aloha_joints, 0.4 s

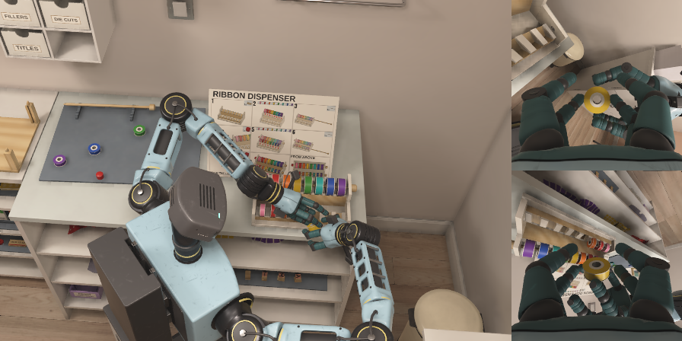R joints 115 51 -110 111 -48 51 45, 442 -47 160, 0 67 -74, -100 0 0, 50, tips 19 -33 131, 19 33 131, -19 35 131, -19 -35 131. L joints 114 46 -107 134 -129 41 38, 454 -14 180, 58 -61 -55, 0 -67 74, 54, tips 19 35 131, 19 -35 131, -19 -26 133, -19 28 132. Torso joints 570. Base. Camera -261 -671 1544, 38 51 -77, 81 -58 2
[1.982, 0.803, -1.873, 2.333, -2.257, 0.716, 0.668, 0.49, 0.019, 0.035, 0.131, 0.019, -0.035, 0.131, -0.019, -0.026, 0.133, -0.019, 0.028, 0.132, 1.999, 0.891, -1.923, 1.939, -0.830, 0.884, 0.783, 0.45, 0.019, -0.033, 0.131, 0.019, 0.033, 0.131, -0.019, 0.035, 0.131, -0.019, -0.035, 0.131, 0.570, 0.000, 0.000, 0.000]

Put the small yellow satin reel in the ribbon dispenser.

[1.981, 0.809, -1.873, 2.339, -2.259, 0.717, 0.668, 0.49, 0.019, 0.036, 0.131, 0.019, -0.035, 0.131, -0.019, -0.021, 0.132, -0.019, 0.022, 0.132, 1.998, 0.888, -1.923, 1.937, -0.830, 0.882, 0.784, 0.45, 0.019, -0.034, 0.131, 0.019, 0.033, 0.131, -0.019, 0.034, 0.131, -0.019, -0.035, 0.132, 0.570, 0.000, 0.000, 0.000]
